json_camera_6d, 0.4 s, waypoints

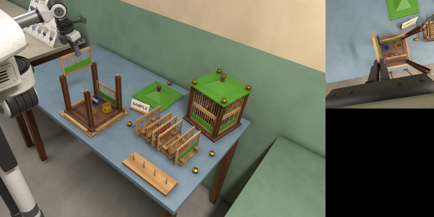R -400 -260 1200, 11 64 76, 78 43 -47, 5. Base. Camera 889, 7 -78 -63
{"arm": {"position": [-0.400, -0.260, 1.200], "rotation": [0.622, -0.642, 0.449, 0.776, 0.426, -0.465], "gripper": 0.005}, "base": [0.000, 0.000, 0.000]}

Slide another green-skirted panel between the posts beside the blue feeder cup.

{"arm": {"position": [-0.410, -0.153, 1.287], "rotation": [0.623, -0.643, 0.445, 0.775, 0.432, -0.461], "gripper": 0.000}, "base": [0.000, 0.000, 0.000]}
